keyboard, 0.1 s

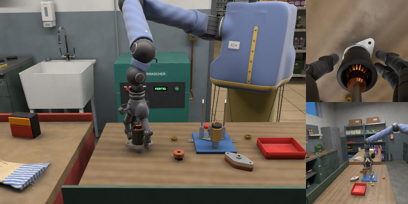R -67 525 1006, 0 100 0, -56 0 83, 79, tips 0 -52 176, 15 50 178, -15 50 178. Base. Camera 578, -1 34 94, 100 2 0

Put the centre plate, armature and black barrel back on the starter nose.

> f3
